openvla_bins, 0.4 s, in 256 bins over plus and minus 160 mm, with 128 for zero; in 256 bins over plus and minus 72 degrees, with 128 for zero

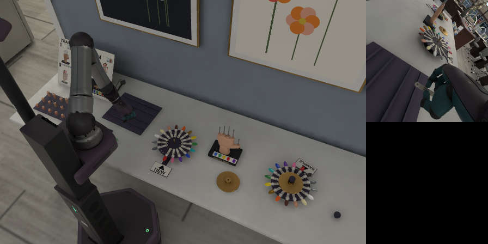R -305 -21 1875, 2 64 77, 83 42 -37, 1, tips 18 35 106, 19 57 107, 7 45 63, -10 42 56, -22 42 51. Base. Camera 1501, -4 -63 -78

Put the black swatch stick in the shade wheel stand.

191 175 84 127 134 136 0 128 128 128 128 128 128 128 128 128 128 128 128 128 128 128 128 128 128
